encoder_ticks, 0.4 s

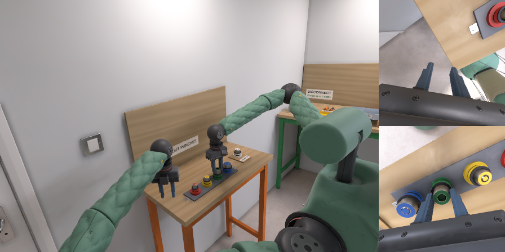R joints 124 36 -115 120 -68 74 86, 624 -74 61, 0 1 -100, 19 98 1, 34. L joints 107 61 -89 125 -74 98 -157, 598 268 107, 0 0 -100, -68 -74 0, 35. Torso joints 483. Base. Camera -60 674 673, 72 -61 -33, -67 -74 -9
3463,2462,737,3419,1278,2885,3021,34,3262,2745,1041,3473,1203,3166,257,35,483,0,0,2048

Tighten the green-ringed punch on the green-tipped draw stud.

3521,2436,668,3419,1311,2836,3557,0,3262,2745,1041,3473,1202,3166,257,35,483,0,0,2048
